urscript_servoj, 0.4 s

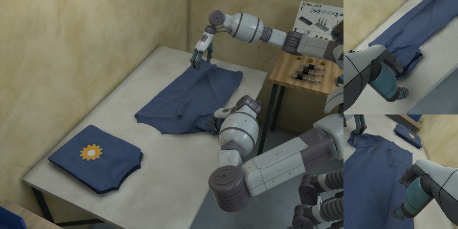R joints 86 44 -41 74 90 -83 -52, 834 -322 925, 0 0 -100, 33 94 0, 75, tips 21 10 153, 30 106 155, 6 105 155. L joints 93 47 -87 132 30 -78 75, 573 48 831, 1 0 -100, -97 25 0, 48, tips 21 -24 153, 30 -92 154, 6 -92 154. Torso joints 421. Base. Camera 253 1228 1989, 34 -67 -66, -90 -44 -1
servoj([1.4983, 0.7685, -0.7235, 1.2940, 1.5674, -1.4444, -0.9152]) # right
rq_move(94) # right
set_thumb([0.021, 0.010, 0.153]) # right
set_index([0.030, 0.106, 0.155]) # right
set_middle([0.006, 0.105, 0.155]) # right
servoj([1.6183, 0.8132, -1.5246, 2.3073, 0.5279, -1.3695, 1.3017]) # left
rq_move(151) # left
set_thumb([0.021, -0.024, 0.153]) # left
set_index([0.030, -0.092, 0.154]) # left
set_middle([0.006, -0.092, 0.154]) # left
set_torso([0.421])
set_base([0.000, 0.000, 0.0000])

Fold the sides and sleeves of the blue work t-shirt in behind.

set_thumb([0.022, 0.010, 0.153]) # right
set_index([0.030, 0.105, 0.155]) # right
set_middle([0.005, 0.106, 0.155]) # right
servoj([1.6147, 0.8201, -1.5274, 2.3235, 0.5210, -1.3762, 1.3087]) # left
rq_move(149) # left
set_thumb([0.022, -0.023, 0.154]) # left
set_index([0.030, -0.093, 0.154]) # left
set_middle([0.006, -0.093, 0.154]) # left
